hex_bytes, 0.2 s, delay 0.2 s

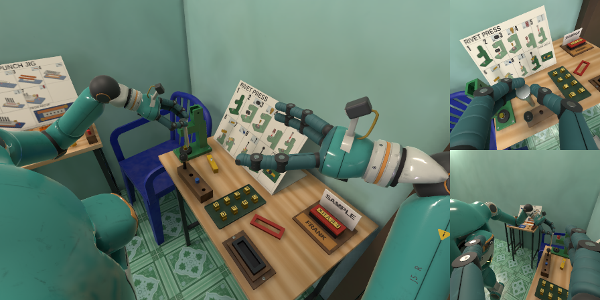R 70 217 309, -85 7 51, 51 -3 86, 126, tips 0 -75 146, 12 74 147, -12 74 147. L -132 394 634, 77 57 29, 17 26 -95, 13, tips 0 16 144, 12 -8 144, -12 -20 147. Base. Camera 670, 0 63 77, 100 0 0

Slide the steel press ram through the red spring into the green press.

80080080080080080000080080080080080080080080080086B5D87C68EB7B2750FF0800800800800800800800800800800800800
